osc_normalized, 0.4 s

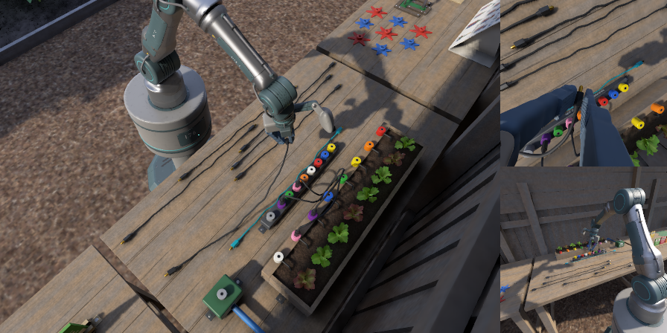R 584 126 148, 4 26 -96, 63 74 23, 13. Base. Camera 944 -373 987, -38 34 -86, 68 73 -1

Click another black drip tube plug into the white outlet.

[0.065, -0.009, 0.121, -0.209, -0.226, 0.340, 0.80, 0.000, 0.000, 0.000]
